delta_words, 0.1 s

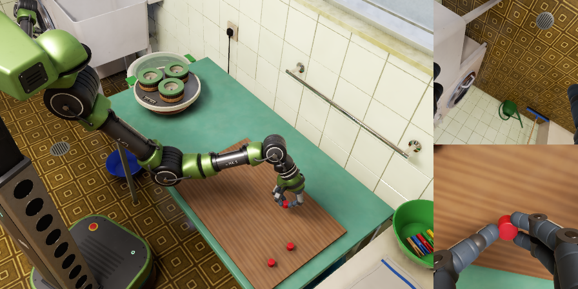R 237 1074 731, 1 100 -1, -82 1 57, 12, tips 0 -15 145, 12 13 147, -12 14 147. L -903 1028 1634, -11 88 47, -55 33 -76, 126, tips 0 75 145, 12 -74 147, -12 -74 147. Base. Camera 1981, 0 73 68, 100 0 0

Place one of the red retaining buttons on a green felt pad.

R left 51 up 11 away 60 ccw 8 tipleft 1 close 12t500506498i500494498m500495498 L right 0 tipaway 0 B500500500
